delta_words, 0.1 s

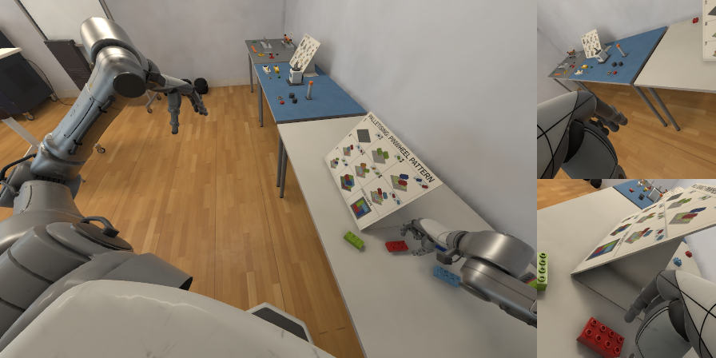R 476 604 251, 0 100 0, -5 0 100, 30, tips 13 18 134, 16 83 135, 7 47 80, -11 44 71. L -241 299 509, 0 100 0, -40 0 -91, 104, tips 9 10 133, 25 -112 135, 7 -113 135, -11 -113 131. Base. Camera 665, 0 75 67, 100 0 0

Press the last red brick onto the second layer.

R left 9 down 5 away 1 ccw 3 open 1t500500500i500500500m500500500r500500499 L right 0 B500500500
